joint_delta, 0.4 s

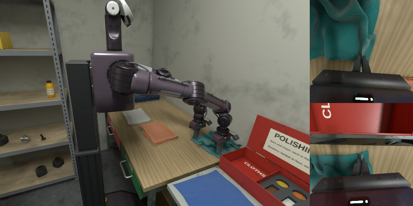R joints 79 4 -123 31 -61 22 22, 629 -161 848, 0 0 -100, -97 -25 0, 4. L joints 78 -6 -116 37 -65 11 61, 580 19 849, 1 0 -100, -97 -22 -1, 4. Torso joints 818. Base. Camera 9 -819 1441, 28 90 -34, 96 -29 3

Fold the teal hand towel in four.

R554587555657464436532496 L541567546627467466541496 B500500500
